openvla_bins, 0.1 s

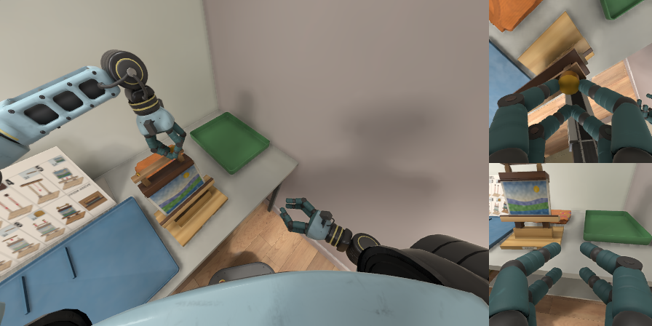R 141 153 545, -78 -35 52, 61 -64 47, 22, tips 19 -19 131, 19 19 131, -19 19 131, -19 -19 131. L -213 -36 486, 13 69 71, 97 -22 3, 19, tips 19 16 130, 19 -19 130, -19 -3 130, -19 6 130. Base. Camera 696, 0 -59 -81

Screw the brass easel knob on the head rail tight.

128 128 128 128 128 128 51 128 128 128 128 128 128 128 128 128 128 128 128 126 129 128 130 138 138 9 128 128 128 128 128 128 128 128 128 128 128 128 128 128 128
